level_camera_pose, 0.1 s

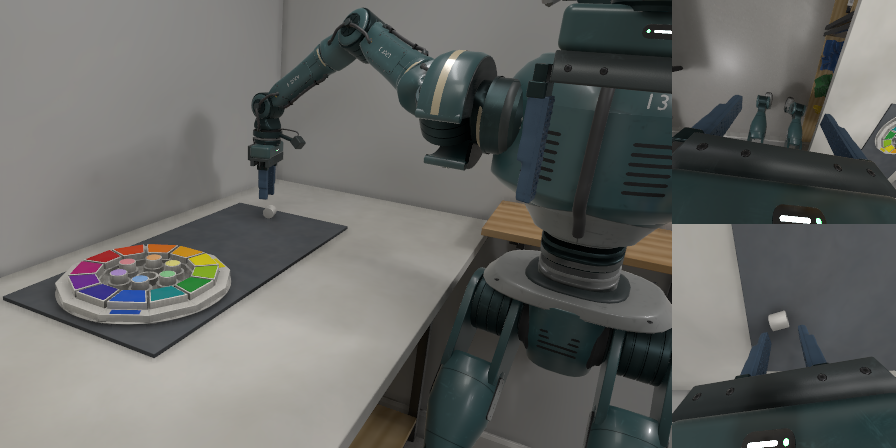R -145 361 1258, 1 100 -2, -21 -1 -98, 39. L 198 88 343, 0 100 0, -85 0 52, 110. Base. Camera 1215, 2 32 95, 100 -7 0
R464590565501600498479499402039 L550522336500600500415500552110 B500500500

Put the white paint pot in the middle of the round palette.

R464592565501600498485498401039
